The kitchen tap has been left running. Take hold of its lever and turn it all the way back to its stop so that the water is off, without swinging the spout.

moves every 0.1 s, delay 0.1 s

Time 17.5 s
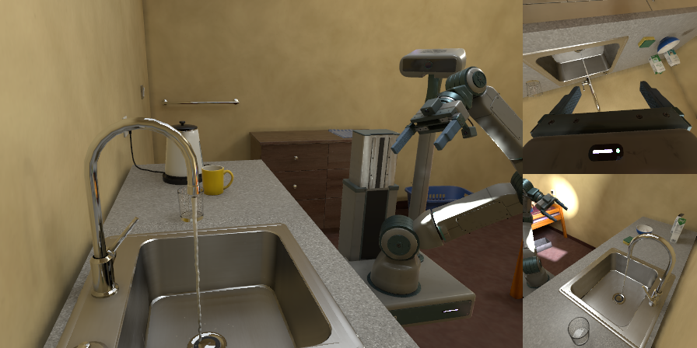C516 R584542450434557451541473413110e683574482

hold
R496500500502499501500e497498495
R490499501504497502494e492496489
R479499502509493504500e486486492
R467498504515489506494e480475502
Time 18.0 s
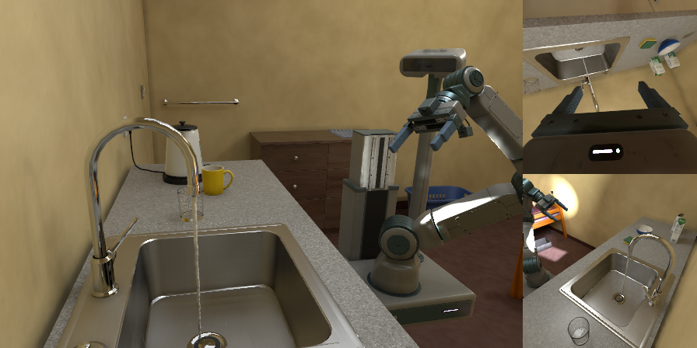C516 R581542450435558452545478413104e681573480

R456497505520484508500e474464512
R448497505524481510493e468459517
R444497505525479511500e463458519
R444498505526477512493e459460520
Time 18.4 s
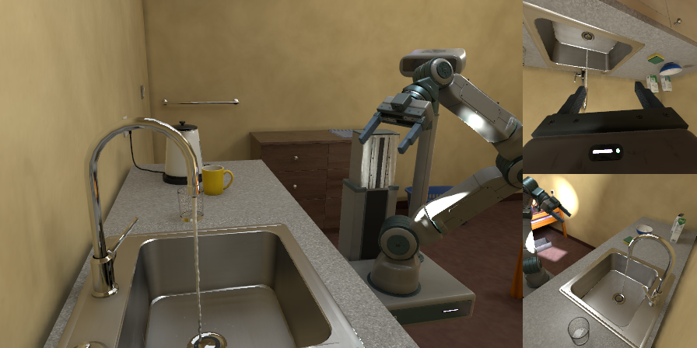C516 R563541452438564455565510425091e671560483

R445499505526476512500e456463520
R445499505525475511494e453466520
R446500504525475511500e450470520
R447501503524474511493e449474520
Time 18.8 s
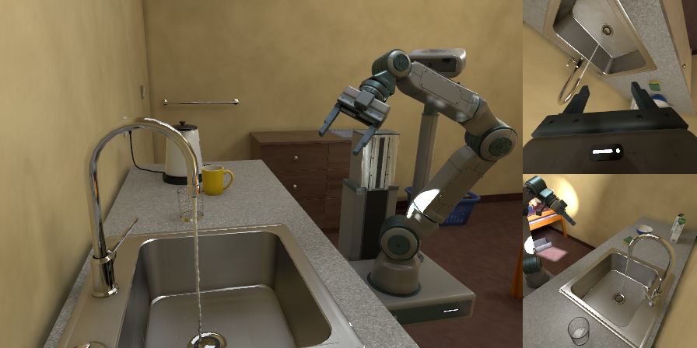C516 R539540453443571459581544462078e652544491

R449501502524473511500
R450502502523473511493
R451503502523473511500
R453504501523472511494
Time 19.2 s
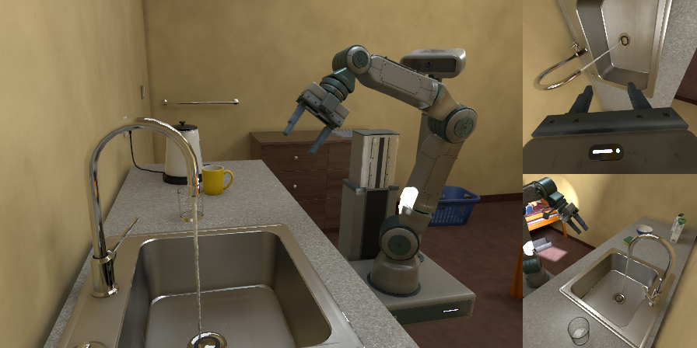C516 R518541454446575463578562512064e629534500

R454504500522472511500
R455505499521472511493
R457506499521471511500
R458507499521471511493
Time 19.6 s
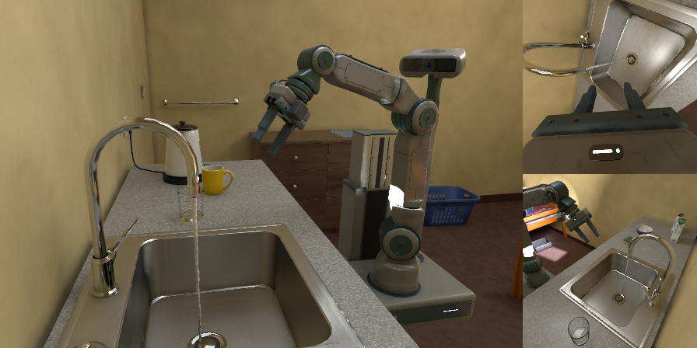C516 R499543454448578466553561559051e606531507

R459507498521471511500
R461508497520471511496
R462509497520470511500e455512505
R463509496520470512500e456514504
